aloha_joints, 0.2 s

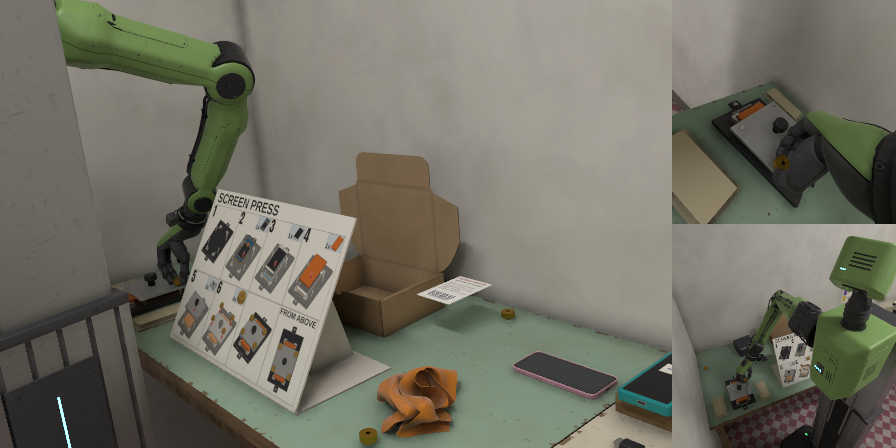R joints -56 63 93 0 61, 214 -464 49, -2 1 -100, 100 6 -2, 17, tips 15 32 123, 24 64 125, 6 64 124, -10 43 56. Torso joints 813. Base. Camera -1056 348 528, 67 -70 -26, -74 -67 -10
[-0.972, 1.107, 1.622, -0.004, 1.059, 0.18, 0.015, 0.032, 0.123, 0.024, 0.064, 0.125, 0.006, 0.064, 0.124, -0.010, 0.043, 0.056, 0.813, 0.000, 0.000, 0.000]

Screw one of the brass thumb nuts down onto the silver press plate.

[-0.970, 1.109, 1.709, -0.227, 1.254, 0.19, 0.015, 0.031, 0.123, 0.023, 0.066, 0.125, 0.006, 0.065, 0.124, -0.010, 0.042, 0.056, 0.813, 0.000, 0.000, 0.000]
